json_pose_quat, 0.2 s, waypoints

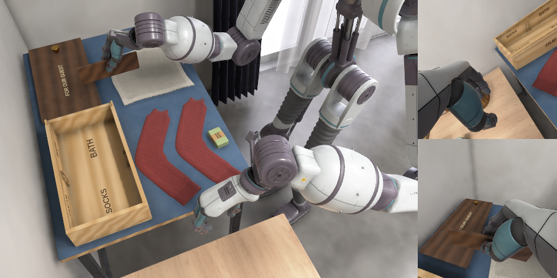R 623 -356 175, 50 -7 -87, -14 -99 0, 2, tips 22 46 152, 32 67 154, 6 68 154. L 584 286 152, -1 0 -100, -99 13 1, 48, tips 21 -24 153, 30 -92 155, 6 -92 154. Camera 809 629 1038, -30 -51 -80, -86 50 0
{"right": {"position": [0.623, -0.356, 0.175], "rotation": [0.018, 0.963, -0.067, 0.259], "gripper": 0.002, "thumb": [0.022, 0.046, 0.152], "index": [0.032, 0.067, 0.154], "middle": [0.006, 0.068, 0.154]}, "left": {"position": [0.584, 0.286, 0.152], "rotation": [0.002, 0.659, -0.752, -0.003], "gripper": 0.048, "thumb": [0.021, -0.024, 0.153], "index": [0.030, -0.092, 0.155], "middle": [0.006, -0.092, 0.154]}}

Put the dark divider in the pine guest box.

{"right": {"position": [0.654, -0.310, 0.179], "rotation": [0.013, 0.963, -0.064, 0.261], "gripper": 0.000, "thumb": [0.027, 0.079, 0.138], "index": [0.028, 0.044, 0.143], "middle": [0.007, 0.057, 0.148]}, "left": {"rotation": [0.002, 0.658, -0.753, -0.002]}}
